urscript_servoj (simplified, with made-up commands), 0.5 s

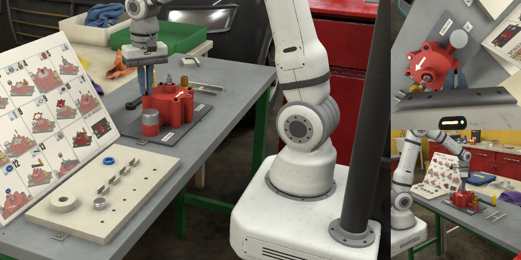R joints 9 13 112 0 55 -145, 505 -70 85, 0 0 -100, 69 72 0, 8. Torso joints 441. Camera -94 989 558, 35 -83 -44, -92 -40 1
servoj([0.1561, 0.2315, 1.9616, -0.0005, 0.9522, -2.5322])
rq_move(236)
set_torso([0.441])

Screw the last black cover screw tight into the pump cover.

servoj([0.1583, 0.2303, 1.9643, 0.0044, 0.9481, -1.3857])
rq_move(255)
